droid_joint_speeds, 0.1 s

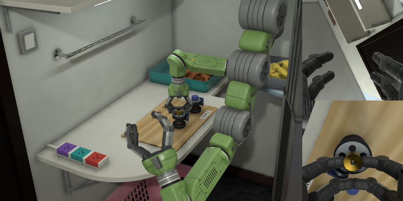R joints 3 -28 36 89 139 121 128, 368 -208 836, 0 1 -100, 99 13 0, 19, tips 19 -17 130, 18 18 130, -18 5 129, -18 -5 129. L joints 60 27 -10 56 -114 158 -24, 409 450 1153, 43 -53 73, 89 11 -45, 61, tips 19 39 147, 18 -39 147, -18 -39 147, -18 39 147. Torso joints 807. Base. Camera 233 1407 1697, 14 -89 -44, -99 -14 -4

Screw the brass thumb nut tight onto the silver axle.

[-0.01, 0.00, -0.05, 0.07, -0.01, 0.01, 0.47, 0.97, 0.000, 0.000, 0.000, 0.000, 0.000, 0.000, 0.000, 0.000, 0.000, 0.000, 0.000, 0.000, 0.00, 0.00, 0.00, -0.01, -0.01, 0.01, -0.01, 0.51, 0.000, 0.000, 0.000, 0.000, 0.000, 0.000, 0.000, 0.000, 0.000, 0.000, 0.000, 0.000, 0.000, 0.000, 0.000, 0.00]
